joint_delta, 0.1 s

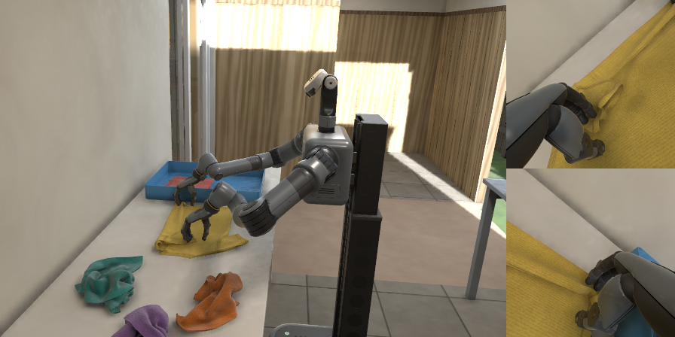R joints 32 50 -43 98 31 -62 49, 647 -236 830, 0 0 -100, 100 -1 0, 45, tips 17 16 123, 26 77 124, 6 78 125, -15 78 121. L joints 46 56 -75 122 21 -73 86, 522 94 829, 0 0 -100, -100 0 0, 38, tips 17 -20 124, 26 -74 125, 6 -74 125, -15 -74 121. Torso joints 628. Base. Camera 187 1628 1605, 8 -95 -30, -100 -9 3

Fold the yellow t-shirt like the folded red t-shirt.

R506520501525516486508502t499499500i500501500m500501500r500501500 L507509509522515483498505t500502500i500499500m500498500r500498500 B500500500
